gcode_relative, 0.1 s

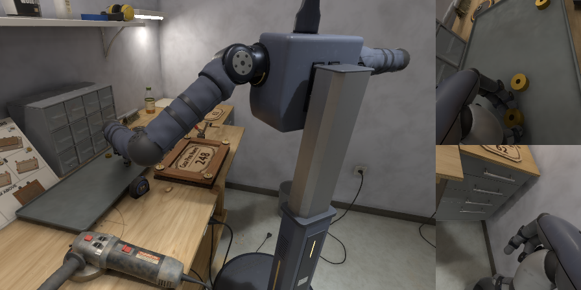R 453 -430 163, 0 0 -100, 98 19 0, 18, tips 15 24 125, 15 69 126, 6 44 74, -9 40 66, -21 39 60. L 424 518 39, -1 0 -100, -97 24 1, 20, tips 15 -29 124, 23 -64 125, 6 -63 125, -9 -41 58, -21 -39 53. Base. Camera -552 576 586, 80 -40 -45, -43 -90 4

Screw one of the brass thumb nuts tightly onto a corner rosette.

T1 G91 G1 X0.0 Y0.0 Z0.0 A0.0 B0.0 C0.0 S17.7
T2 G91 G1 X0.0 Y-0.1 Z3.9 A0.0 B0.0 C0.0 S5.1
T2 M100 (ring) -0.4 -0.8 -0.9
